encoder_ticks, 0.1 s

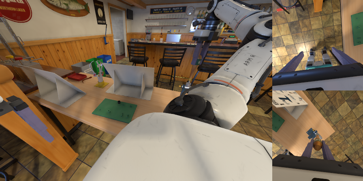R joints 52 133 -50 55 106 -112 -18, -4 -737 1221, 0 0 -100, -75 -67 0, 35. L joints 118 8 -88 90 118 -96 84, 372 -32 1156, 0 0 -100, 0 -100 0, 128. Torso joints 406. Base. Head -66 34. Camera 106 -81 1393, 34 -75 -57, -91 -41 0
2636,3563,1474,2677,3257,776,1848,35,3388,2135,1051,3071,3386,960,3007,128,406,0,0,2048,1298,2440

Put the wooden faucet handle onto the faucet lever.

2646,3563,1467,2686,3256,781,1853,28,3388,2135,1051,3071,3386,960,3007,128,406,0,0,2048,1299,2440
